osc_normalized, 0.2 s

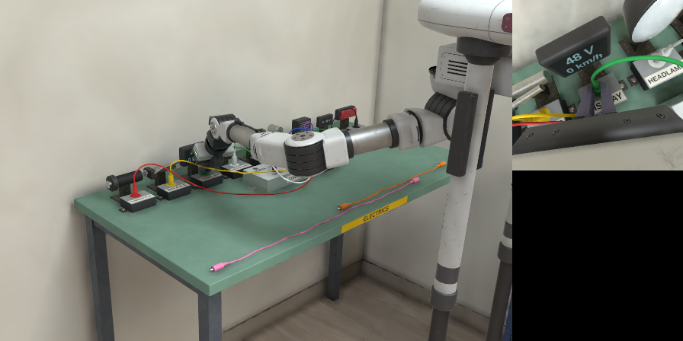R 910 215 50, 62 -16 -77, -25 -97 0, 12. Base. Camera -478 1283 732, 68 -63 -37, -67 -74 1

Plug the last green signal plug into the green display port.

[0.000, 0.000, 0.006, 0.000, 0.000, 0.000, 0.53, 0.000, 0.000, 0.000]
